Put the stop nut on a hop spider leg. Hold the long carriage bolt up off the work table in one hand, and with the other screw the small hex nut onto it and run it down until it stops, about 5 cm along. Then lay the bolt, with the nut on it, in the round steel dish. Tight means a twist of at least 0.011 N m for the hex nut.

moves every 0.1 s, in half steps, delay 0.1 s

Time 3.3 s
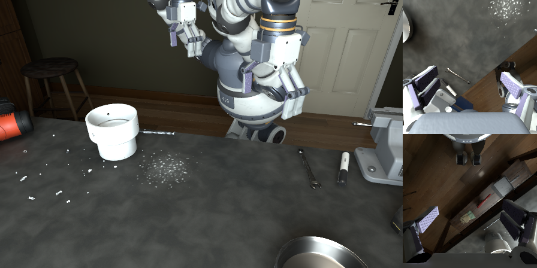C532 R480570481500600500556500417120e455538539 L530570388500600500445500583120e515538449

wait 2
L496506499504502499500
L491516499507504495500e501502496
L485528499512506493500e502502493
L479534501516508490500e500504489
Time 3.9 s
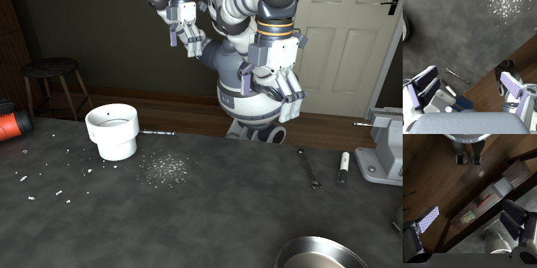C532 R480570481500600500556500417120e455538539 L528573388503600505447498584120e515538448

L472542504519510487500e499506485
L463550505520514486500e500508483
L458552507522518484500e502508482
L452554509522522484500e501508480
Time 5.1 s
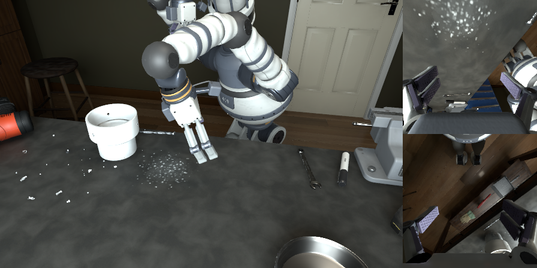C532 R480570481500600500556500417120e455538539 L492598396536591519491484598120e515545437

L417496528494524517500e504502488
L421488529494520519500e507502489
L427480527493516522500e507500491
L435476526495512521500e505502492
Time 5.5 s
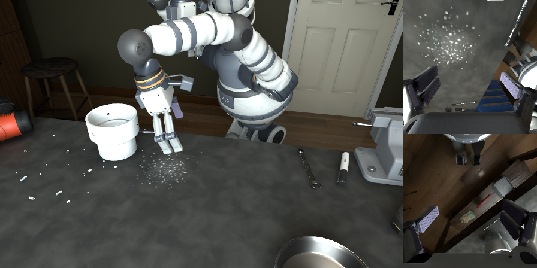C532 R480570481500600500556500417120e455538539 L476596402527596509507488599120e516545435

L444474522495508521500e506500493
L456474518497506520500e505496492
L467478514497504516500e506498493
L474482510500502513500e505500496
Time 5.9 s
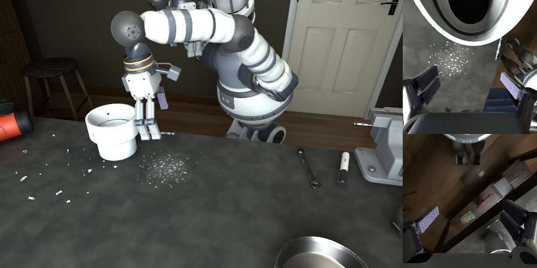C532 R480570481500600500556500417120e455538539 L467591406515599505513493599120e517545434

L483490506501502508500e501500497
Le502498499
hold
hold
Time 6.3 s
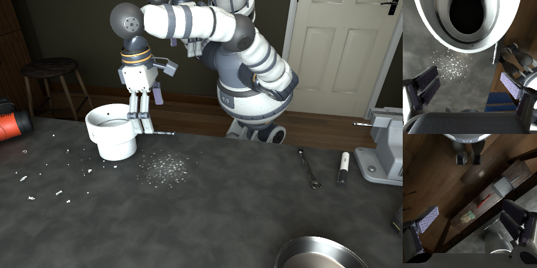C532 R480570481500600500556500417120e455538539 L465589406512599505514493599120e517545434

R486504492500490506472 L501504515499500503460
R472508481498478513460 L503510533497500503460
R448516462496460525460 L506520557496498506460e549456516
R428524448493446534460 L508530576495498508500e563468492
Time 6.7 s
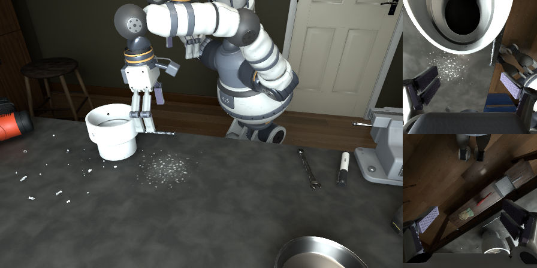C532 R476571479494600499564503423120e455538538 L465591411510599504514495599120e520542435

R413528438492436541500 L508538580495500510460e562488467
R409528431489430546460 L506540574495502510460e550502461
R406526430490428548460 L505536554498500507460e527508469
R404528431490428548460 L502530535501500502460e512512474
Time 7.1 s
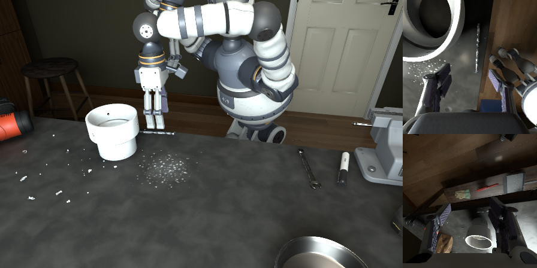C532 R457578465467593484589525462067e451544534 L467599427503600499514501599080e532538431

R404530429490428548460 L502518516502500499460e503514480
R406528428490426548460 L500508506502500499466e501512485
R408528429490426548472 L501504502
R411526430489426546500
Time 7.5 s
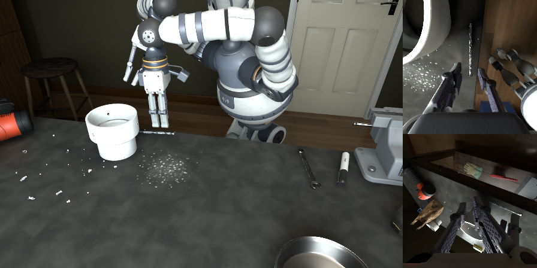C532 R438583450454578459585552505000e442551537 L467602429503600499514500599035e532540428

R411528430491428546500e448558527
R413530430490432544500e453564522
R425532427491440539500e464562507
R437536427493450532500e474562493
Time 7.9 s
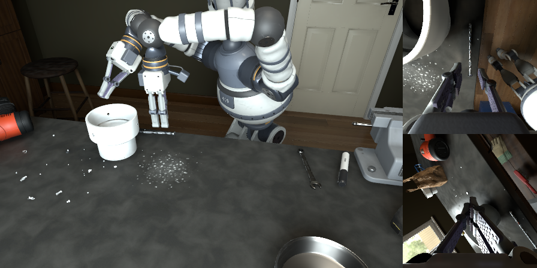C532 R423589438457565437561572533000e436559540 L467602429504600500514500599035e532540428

R448538423493458526500
R457542422493466522500
R459544421494470519500
R461544423494472519500
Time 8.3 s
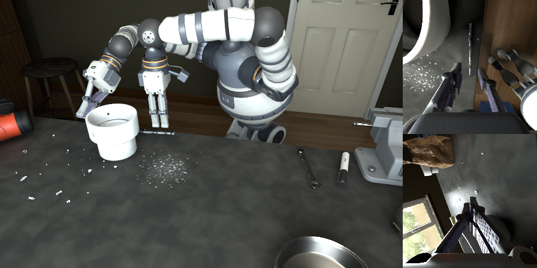C532 R412598421468555423534582545000e433573532 L467602429504600500514500599035e532540428

R464542424494472519500
R465540428494474519500
R471530443495480515500
R479522459495486510500
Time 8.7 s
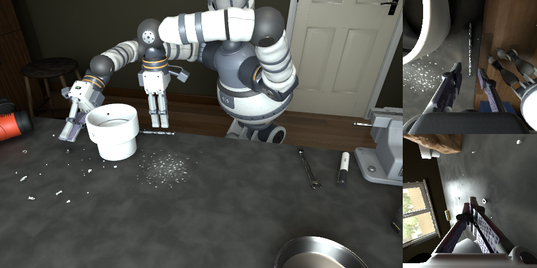C532 R406605408475551418518586548000e437581522 L467602429504600499514500599035e532540428

R487512477
R493506488497498503500
hold
hold
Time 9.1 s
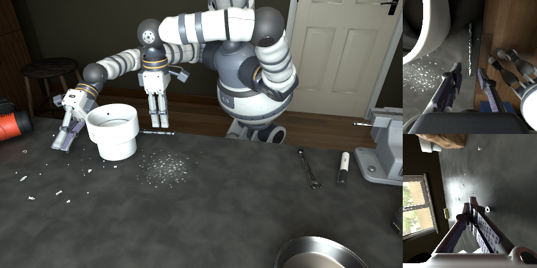C532 R403608404478548415512587547000e441586515 L467602429504600500514500599035e532540428

R500500500500500500500
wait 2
R500504500 L500510500500500500483
R502510499502498499500 L503522501e503512484
R503518501 L504536501e503522473
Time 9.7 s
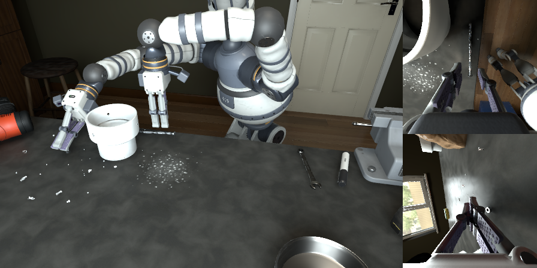C532 R403608404478548415512587547000e441586515 L467603429504600500514500599035e532540427

R505522502502496499500 L502542499501502502500e502528470
R505520509504498499500 L502538499e499526475
R504514516508500497500 L503528501e499520481
R506506523510502498500 L501516502e499514485
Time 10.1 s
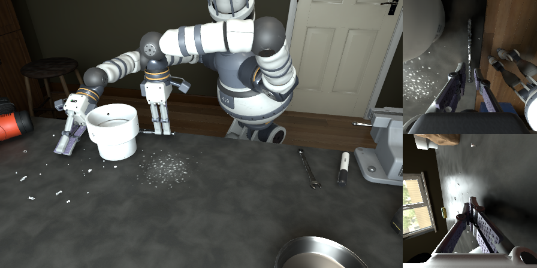C532 R404612405480551416512586549000e440588517 L467611429503600500515500599018e532546421

R508502529512502498500 L500512500500500500482e498512488
R508500533516504496500 Le500508494
R508500533517506494500
R510500533519508493500
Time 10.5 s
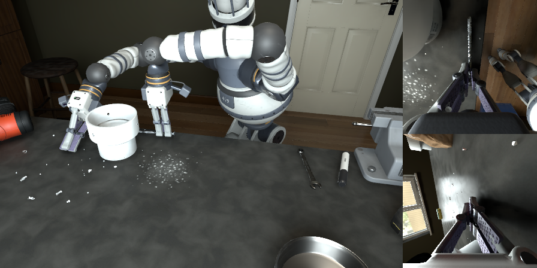C532 R406612411479558422515581556000e437583521 L468613429503600500515500599005e532548420

R510500533519508493500
R510500533521508494500e502484506
R510500533521508494500
R511498530521510492500 L502498499
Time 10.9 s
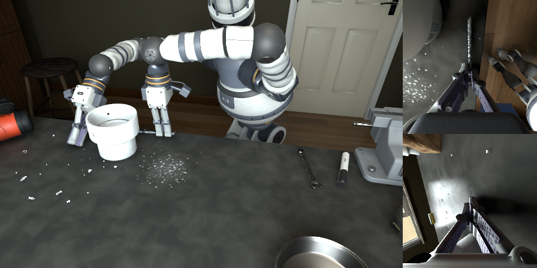C532 R408612418477569431522572565000e437579522 L468613429503600500515500599005e532548420

R512500532523510492500 L503492501498502501500e504506492
R514500531522510490500 L503480503499502503500e510510488
R514500531522508490500 L503470503499504504500e513512484
R514500531522510490500 L505460502498506507500e518508485
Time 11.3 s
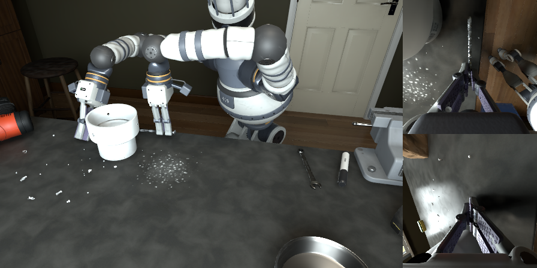C532 R410612424477579444531561573000e439575521 L468610429502600499516501599005e534549418

R514498531522510490500 L507456502500508511500e522506485
R515500531522510490500 L508456499498512513500e529510481
R515504531522510490500 L509460497497514516500e532516478
R515504531524512489500 L511462494497518520500e540518475
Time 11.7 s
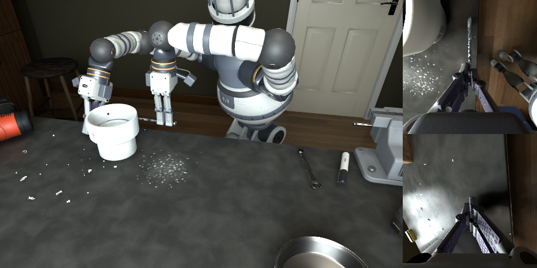C532 R413612430479588458540547579000e441572519 L469601430493600498522503597005e539551414

R515502531523512487500 L512468491496520525500e547526470
R513500525517508489500 L513468489497522527500e550532469
R508494516512506493511 L512472487497524527500e548536470
R505488509509504497500 L514472486495524527500e551532475
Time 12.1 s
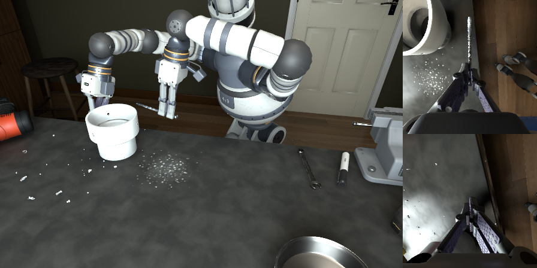C532 R415612436484594471548533581000e445571515 L472595428476597498535511593005e549557408

R503482503506502498526 L514472486495524527500e551534477
R504484505504498499500 L515470488495524527500
R506488511506496498500 L513472489497524527500
R507492514507496495500 L513472489497522527500
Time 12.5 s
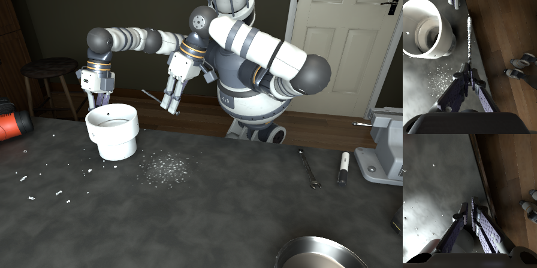C532 R416609437485596475549529582025e448570513 L475589425457590500547522586005e560563405

R509494514507496495500 L513474489497522527500
R507494512 L511476490496520523500
R505496509504498499500 L508480493498516518500
L507486495498510513500
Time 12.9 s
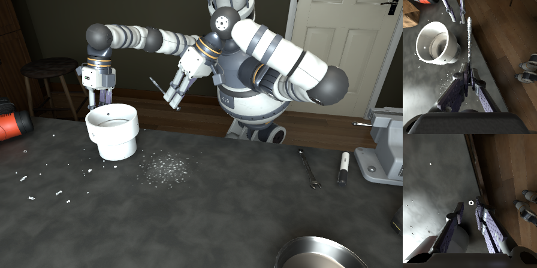C532 R418607440488597478548525584026e448569513 L477584423443582505554533577005e568568403

L505492496499506509500
hold
hold
hold
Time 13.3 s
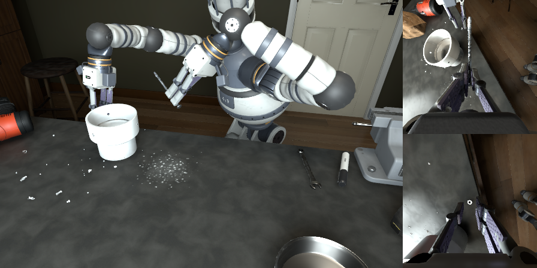C532 R418607440488597479547524585026e449569513 L478582422439579507555536575005e570570403

R499502503500494500520
R499506503500488500500
R497508503502482499500
R499510503502478499500
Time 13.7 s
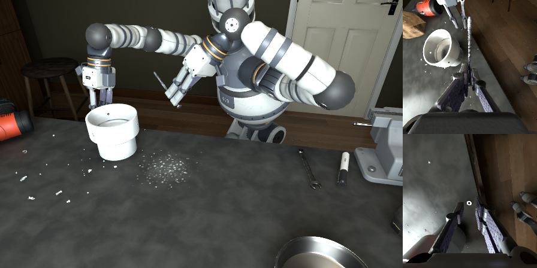C532 R418608440490597479541524588028e448569514 L478582423439579507555536575005e570570403

R499510504502476499500
R499510504502476499500
R499510504502476499500
R499510503502478499500
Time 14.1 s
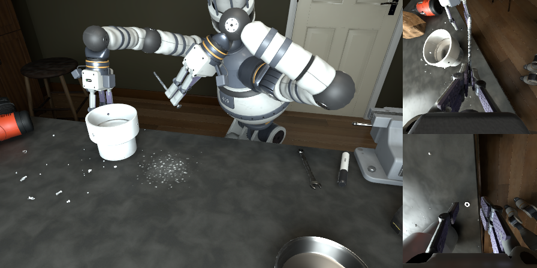C532 R418610441493597479528522593046e447570514 L478582423439579507555536575005e570570403

R499514503502486499500
R499516503502492499500
R499516503504498499500
R499512504504500499500
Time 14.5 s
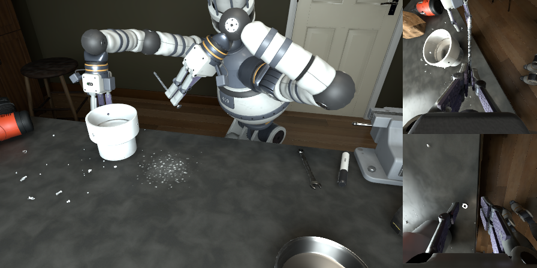C532 R417613442496598479519521596046e446572514 L478582422439579507555536575005e570570403

R503506508506500498500
R503500514506500500500
R504498516508500499500
R504498518508500499500
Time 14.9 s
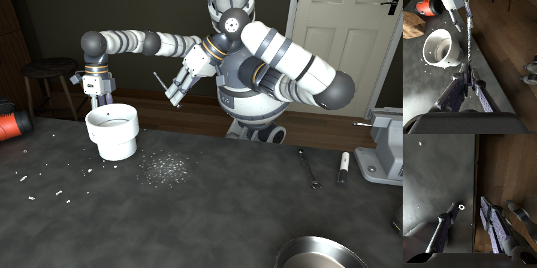C532 R418614444497599484519516597046e446572513 L478582422439579507555536575005e570570403

R503500514508500497500
R503500514506500498500
hold
R501498502
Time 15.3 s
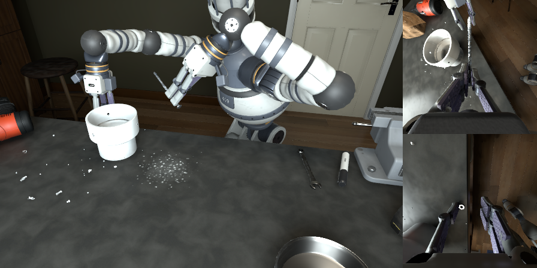C532 R418614447498599488519513597046e446572514 L478582422439579507555536575005e570570403

R498494490496500501500
R498490482492500503500
R495490481492500501500
R496492484494500500500
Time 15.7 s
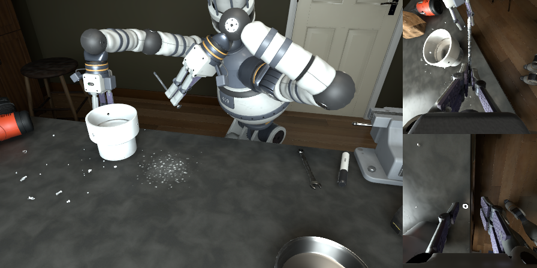C532 R418612444497599484519516597046e448571512 L478582422439579507555536575005e570570403

R498496490496500501500
hold
hold
R500500500500500500475
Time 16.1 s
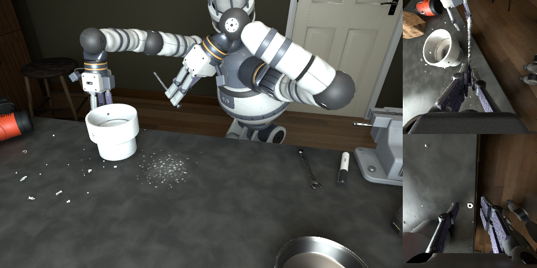C532 R418611443496598482519518597046e449572511 L478582422439579507555536575005e570570403

hold
hold
hold
hold
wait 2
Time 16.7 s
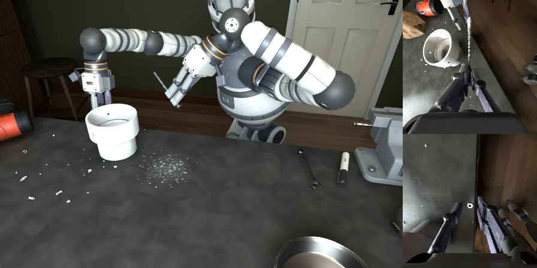C532 R418611443496598482519518597024e449572511 L478582422439579507555536575005e570570403

hold
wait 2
R500502500500504500497
R497504499500508500500
R497504499
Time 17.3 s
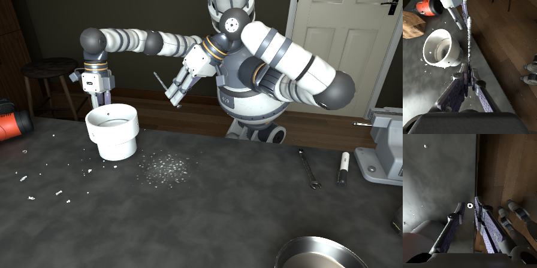C532 R417612443496598483521518596021e449572511 L478582422439579507555536575005e570570403

R500504500
R500504500502500499500
R500502500
hold
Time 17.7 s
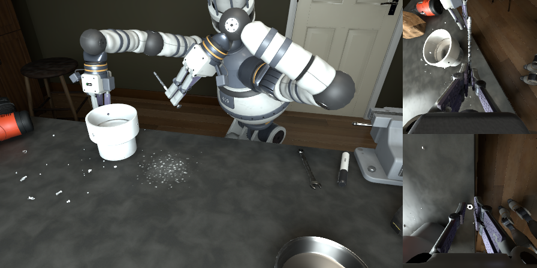C532 R417612443496599483523517596018e450572510 L478582422439579507555536575005e570570403

R500500500500500500482
hold
hold
hold
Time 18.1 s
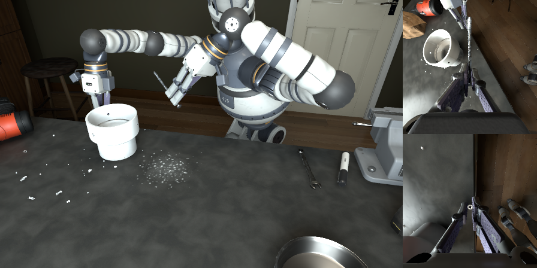C532 R417612443496599484523517596009e450572510 L478582422439579507555536575005e570570403

hold
hold
hold
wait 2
R500494500497500499500
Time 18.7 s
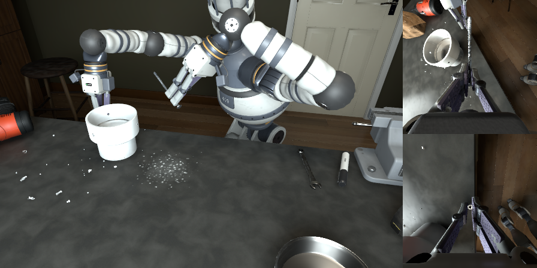C532 R417612443496599483523517596009e450572510 L478582422439579507555536575005e570570403

R500488500494498496500
R503474503488492490500
R510460505480486486500
R525444510471470485500e443488570
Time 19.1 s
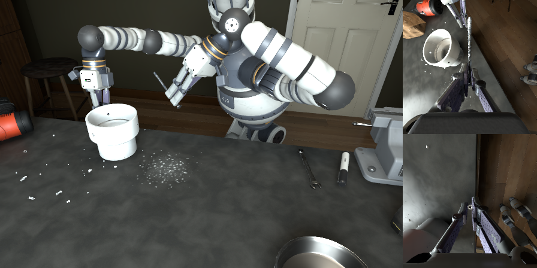C532 R418608443503597476519523595009e446570515 L478582422439579507555536575005e570570403

R542430515463454486500e437494585
R557420517453440487500e439502588
R571416519448430491500e450510578
R578414516445428496500e463520567
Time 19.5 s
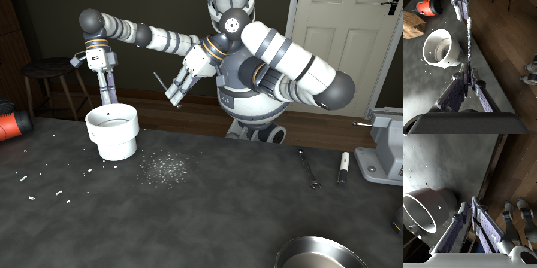C532 R429592446523585453487550585009e434570532 L478582422439579507555536575005e570570403

R584418514443430502500
R588420508441434507500
R589426504438436512500
R582434496443444512500
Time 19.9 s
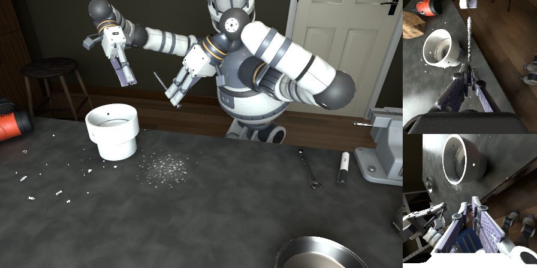C532 R446576448544565438452575545009e429574541 L478582423439579507555536575005e570570403

R570446487449454512500
R553464481463468509500
R537480478475480507500e504518477
R523494481486490503500
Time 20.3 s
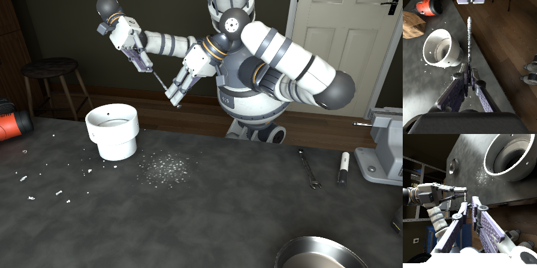C532 R457568445555552435439579511009e429577538 L478582422439579507555536575005e570569403

R513504484
R507508491
R504504494
hold
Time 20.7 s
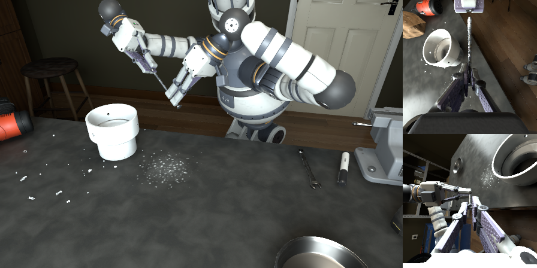C532 R459569443556550434439579508009e430579536 L478582422439579507555536575005e571569403

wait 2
R502502499
R501502497500498500500
R502504495
R502504495
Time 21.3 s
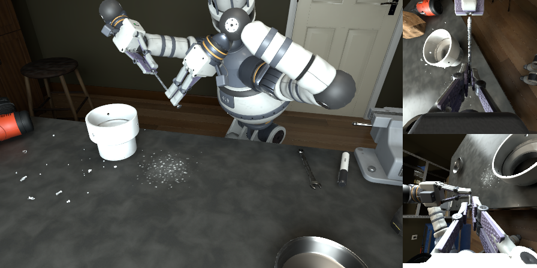C532 R459569442556550434439579507009e430579536 L478582422439579507555536575005e571569403

R505504496
R503502497502506495500 L500500500500502500500
R501500497527524469500
R499500498553546440500
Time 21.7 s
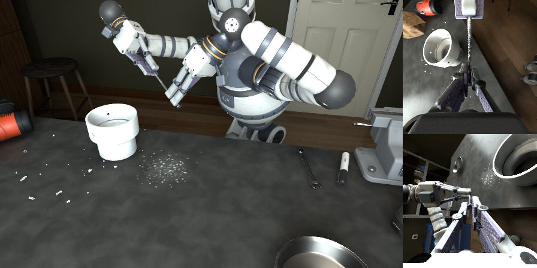C532 R460570441557550434442581511009e430578536 L478582422439579507556536575005e570569403

R499500498566558423500e500482511
R500500500569562420500
R500500500570562419500
R500500500570562419500e501478508
